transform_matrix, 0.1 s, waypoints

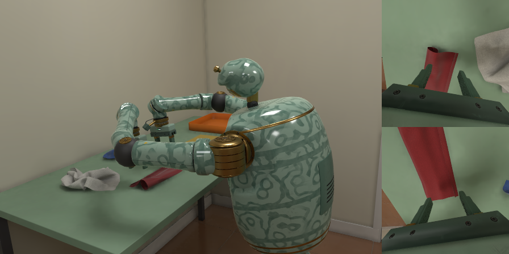R 581 -111 79, -13 -1 -99, 99 0 -13, 65. L 576 95 82, -14 0 -99, 99 0 -14, 63. Base. Camera -292 1060 548, 52 -82 -24, -85 -52 -5
right matrix: -0.001 0.991 -0.131 0.581 1.000 -0.001 -0.015 -0.111 -0.015 -0.131 -0.991 0.079; gripper: 0.065
left matrix: -0.001 0.991 -0.137 0.576 1.000 0.001 0.001 0.095 0.001 -0.137 -0.991 0.082; gripper: 0.063
base: 0.000 0.000 0.000

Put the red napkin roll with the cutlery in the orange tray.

right matrix: 0.000 0.989 -0.150 0.572 1.000 -0.002 -0.015 -0.105 -0.015 -0.150 -0.989 0.080
left matrix: -0.003 0.994 -0.110 0.568 1.000 0.003 0.004 0.090 0.004 -0.110 -0.994 0.083
base: 0.000 0.000 0.001
